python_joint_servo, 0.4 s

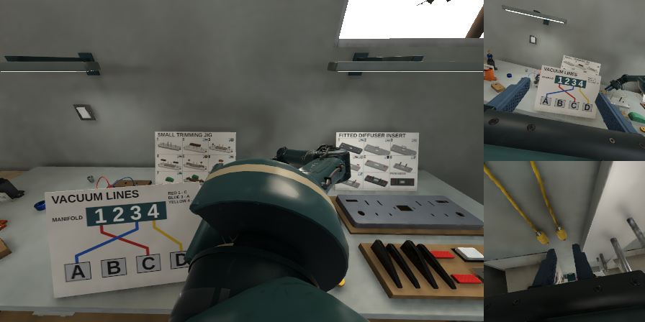R joints 105 128 -125 60 136 -67 -102, 95 -703 55, 60 19 -78, -30 95 0, 28. L joints 25 25 7 131 -83 76 -22, 383 111 400, 28 -96 -7, -96 -28 -3, 110. Torso joints 473. Base. Head -79 32. Camera 46 -88 573, 16 -84 -52, -98 -18 0
right.servo_j([1.830, 2.237, -2.180, 1.042, 2.372, -1.176, -1.776])
right.gripper.move(0.028)
left.servo_j([0.436, 0.440, 0.119, 2.295, -1.456, 1.325, -0.380])
left.gripper.move(0.110)
torso.move(0.473)
base.move(0.000, 0.000, 0.000)
head.move(-1.387, 0.550)

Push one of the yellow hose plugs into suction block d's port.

right.servo_j([2.050, 2.244, -2.262, 0.900, 2.268, -1.246, -1.848])
left.servo_j([0.433, 0.439, 0.119, 2.296, -1.456, 1.325, -0.382])
